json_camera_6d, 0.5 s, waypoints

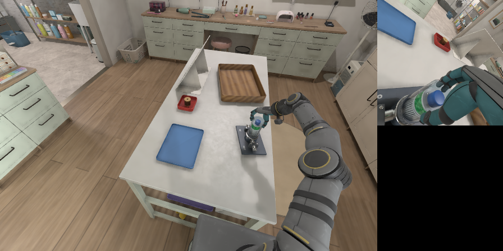R 346 -17 830, 1 67 74, -64 -57 52, 52, tips 14 6 105, 18 71 106, 4 71 105. Base. Head 16 48. Camera 1555, 0 -67 -74
{"arm": {"position": [0.346, -0.017, 0.830], "rotation": [-0.771, 0.478, -0.422, -0.637, -0.571, 0.517], "gripper": 0.052, "thumb": [0.014, 0.006, 0.105], "index": [0.018, 0.071, 0.106], "middle": [0.004, 0.071, 0.105]}, "base": [0.000, 0.000, 0.000], "head": [0.278, 0.837]}

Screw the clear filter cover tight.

{"arm": {"position": [0.346, -0.014, 0.831], "rotation": [-0.912, -0.307, 0.272, 0.410, -0.672, 0.617], "gripper": 0.037, "thumb": [0.016, 0.030, 0.102], "index": [0.017, 0.060, 0.105], "middle": [0.004, 0.065, 0.105]}, "base": [0.000, 0.000, 0.000], "head": [0.278, 0.837]}
